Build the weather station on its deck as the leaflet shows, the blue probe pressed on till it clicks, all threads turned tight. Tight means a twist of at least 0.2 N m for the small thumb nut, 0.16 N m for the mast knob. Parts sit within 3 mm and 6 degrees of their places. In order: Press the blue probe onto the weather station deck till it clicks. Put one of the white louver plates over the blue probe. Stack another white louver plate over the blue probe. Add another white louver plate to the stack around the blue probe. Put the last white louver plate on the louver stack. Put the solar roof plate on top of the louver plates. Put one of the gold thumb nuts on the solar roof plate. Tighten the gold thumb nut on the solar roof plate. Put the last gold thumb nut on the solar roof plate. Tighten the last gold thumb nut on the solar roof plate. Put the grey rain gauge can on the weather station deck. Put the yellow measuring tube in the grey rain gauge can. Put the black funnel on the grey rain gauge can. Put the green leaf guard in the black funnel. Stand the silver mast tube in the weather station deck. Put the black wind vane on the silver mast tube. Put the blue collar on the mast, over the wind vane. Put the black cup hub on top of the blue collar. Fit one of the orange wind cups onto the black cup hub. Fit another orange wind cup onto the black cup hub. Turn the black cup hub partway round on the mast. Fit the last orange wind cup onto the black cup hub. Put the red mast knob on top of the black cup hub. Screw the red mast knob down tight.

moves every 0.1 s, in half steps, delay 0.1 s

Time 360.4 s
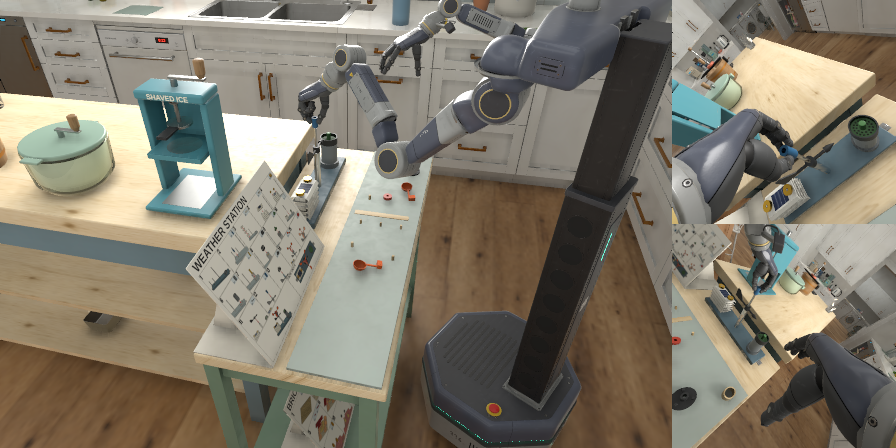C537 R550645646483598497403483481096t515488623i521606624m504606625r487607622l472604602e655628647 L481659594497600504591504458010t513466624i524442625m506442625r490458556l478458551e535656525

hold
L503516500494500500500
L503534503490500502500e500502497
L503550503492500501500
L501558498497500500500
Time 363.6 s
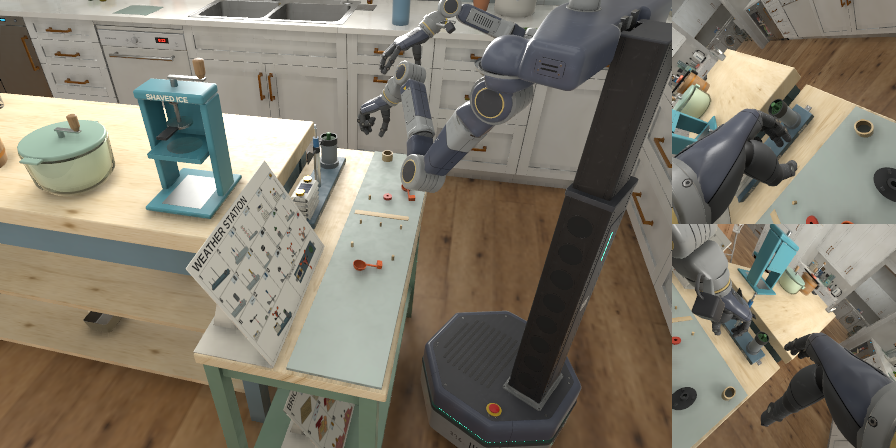C537 R550645646483598497403483481096t515488623i521606624m504606625r487607622l472604602e655628648 L529680609499600500583501444029t515475624i524431625m506431625r490460566l478461559e552668526

L581564522500510500500
L582562521501508498500
L582562521501508498500
L577560521501508498500
L564550518501506498500
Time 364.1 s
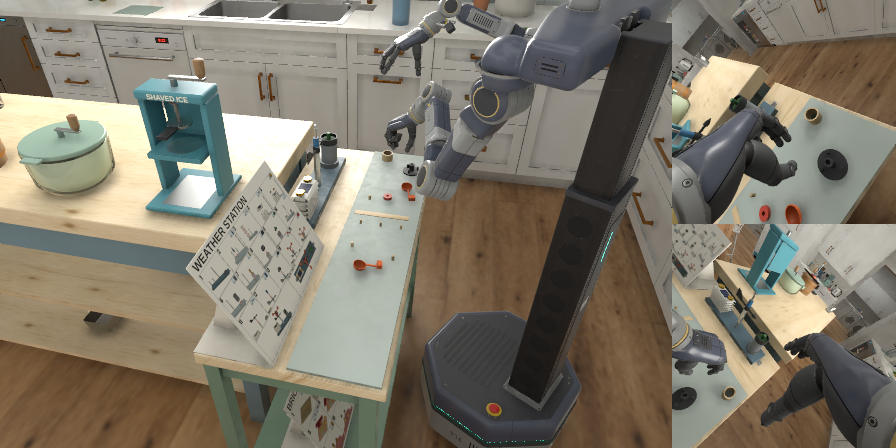C537 R550645646483598497403483481096t515488623i521606624m504606625r487607622l472604602e655628647 L551697615499600500578500437029t515475624i524431625m506431625r490460566l478461559e561672524

L548536512501504498500
L526518504
L508506499500502500500
hold
hold
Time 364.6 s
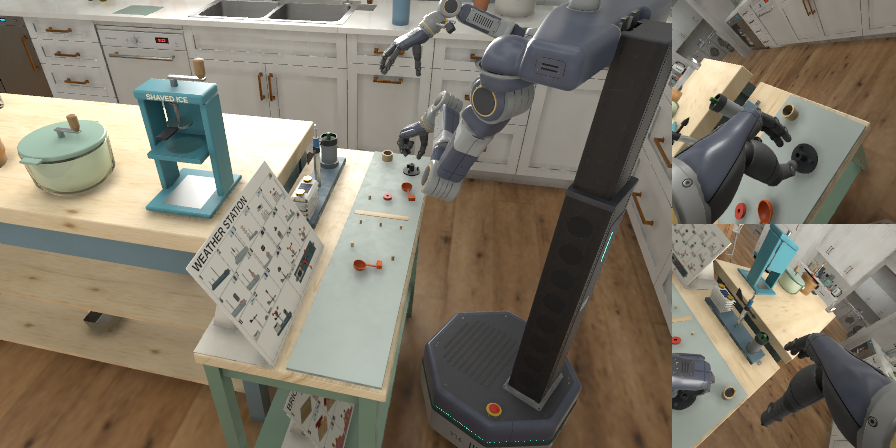C537 R550645647483598497403483481096t515488623i521606624m504606625r487607622l472604602e655628648 L560704618500600500576500435029t515475624i524431625m506431625r490460566l478461559e564673525

hold
hold
hold
L497498497
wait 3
L501518496e495500496
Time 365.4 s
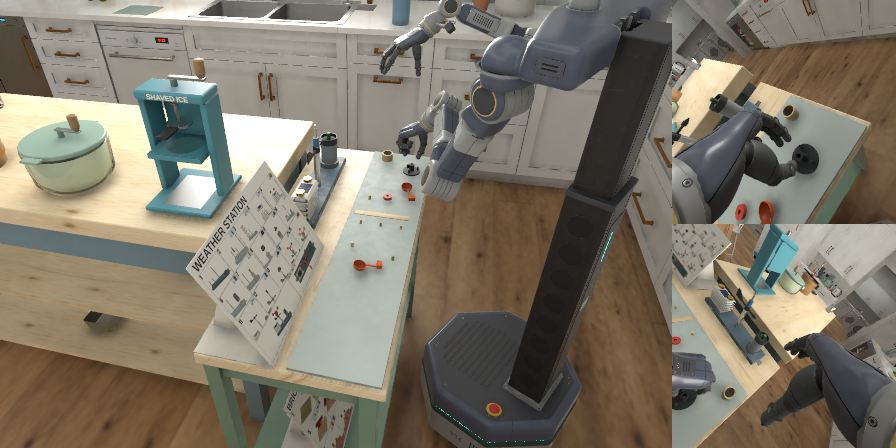C537 R550645647483598497403483481096t515488623i521606624m504606625r487607622l472604602e655628647 L559704618500600500576500435029t515475624i524431625m506431625r490460566l478461559e564673525

L503538497
L501546498
L503540497
L501522496
L500506497
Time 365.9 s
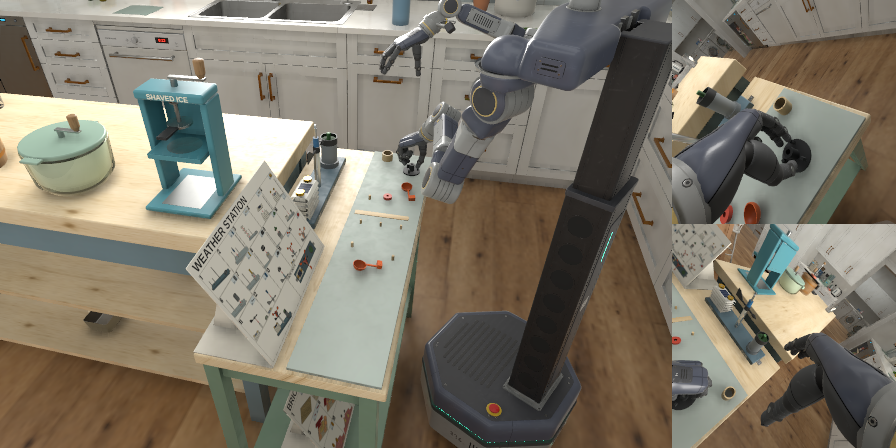C537 R550645647483598497403483481096t515488623i521606624m504606625r487607622l472604602e655628647 L560714618500600500576500435029t515475624i524431625m506431625r490460566l478461559e564674523

hold
hold
Lt500497500i500504500m501504500
Lt500489500i500511500m501512500
Li500511500m500511500
Lt500499500i499500500m500500499
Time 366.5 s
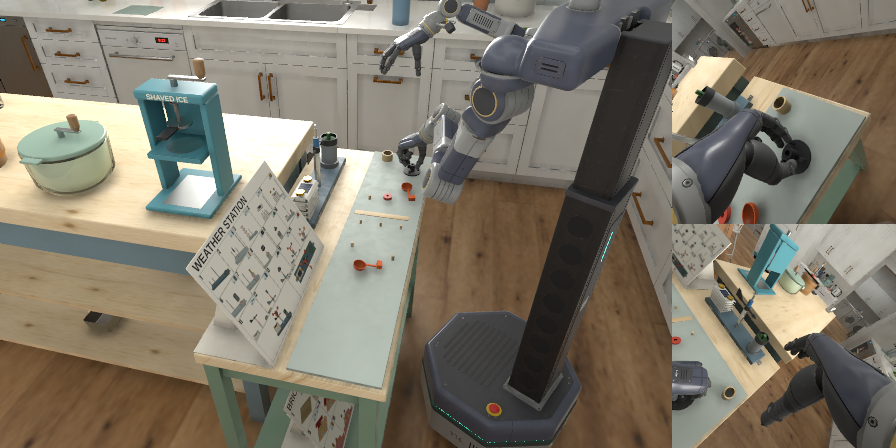C537 R550645647483598497403483481096t515488623i521606624m504606625r487607622l472604602e655628648 L559714618500600500576500435022t515472624i524435626m507435625r490460566l478461559e565674523

Lt501496498i499502498m500497499r500500499l501500499
Lm500497499r500500497l501500497
hold
Li499502499r500500497
Lr500499498l500499498
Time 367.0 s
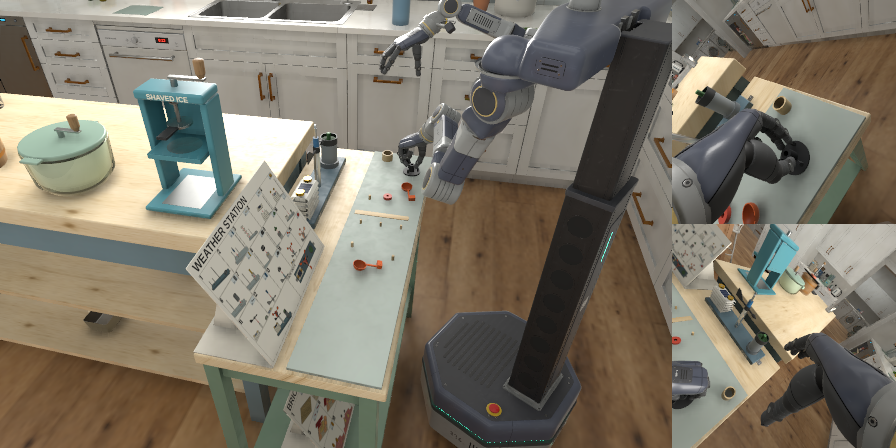C537 R550645647483598497403483481096t515488623i521606624m504606625r487607622l472604602e655628647 L559714618500600500576500435018t515470624i524435625m506438624r490460563l479461557e565674523

hold
Lt500496499i500503500m500502500r500499499
Lr500499499l500500499
Lt500499500i500500501m500499500r499500500l500500501
Lt500505501i500495501m500495501r500500502l500501502
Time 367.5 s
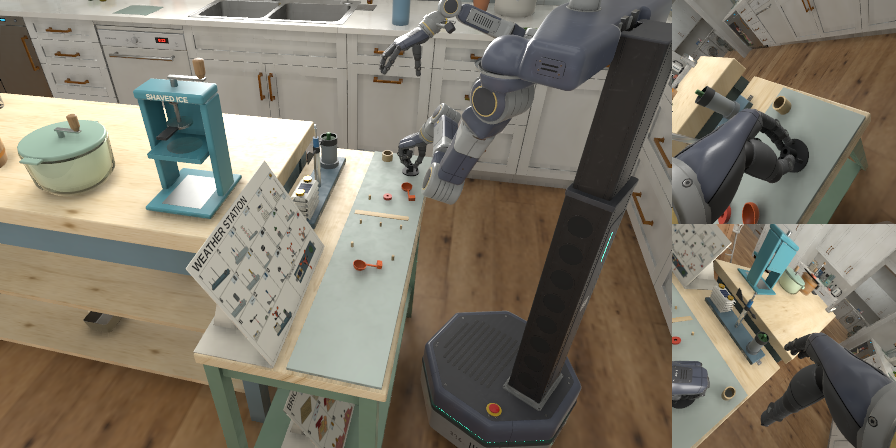C537 R550645647483598497403483481096t515488623i521606624m504606625r487607622l472604602e655628648 L559714618500600500576500435013t515467623i523439625m506438624r490459561l479460555e565674523

Lt500509502i500492501m500493501r500499503l500501504
L500492497r500500503l501501503
L500464497l500500502
L500440497500502500500t500502500l500500501
L501450498500514500500r500501501
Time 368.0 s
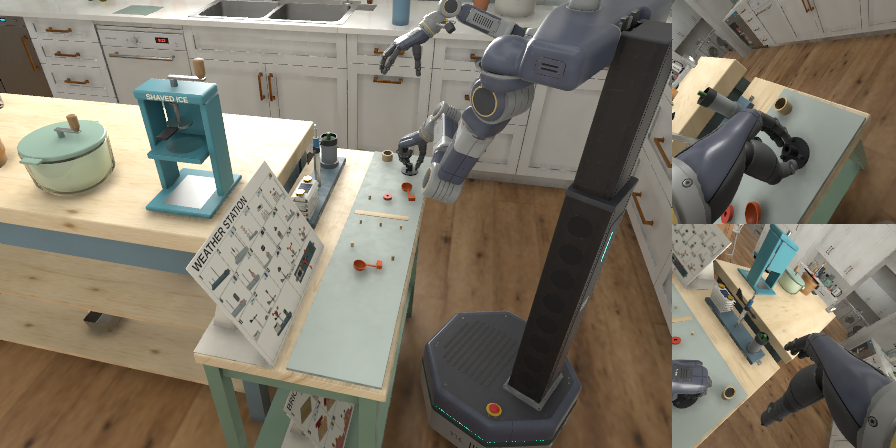C537 R550645647483598497403483481096t515488623i521606624m504606625r487607622l472604602e655628647 L559711618500600500576500435029t515475625i523431626m506431625r490459564l479461559e564674523

L500474497500526500500
L500490497500534500500r500501501
L500498497501536498500
L500500497501530498500
L500498497502522501500
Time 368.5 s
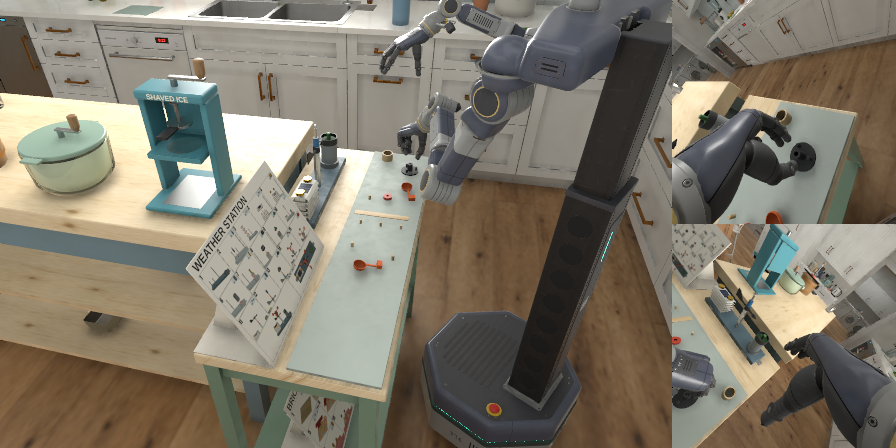C537 R550645647483598497403483481096t515488623i521606624m504606625r487607622l472604602e655628647 L559704618500600500558500419030t515476625i523431626m506431625r490460566l478461559e563674521

L500498497500512500500
L500500497500504500500
hold
hold
hold
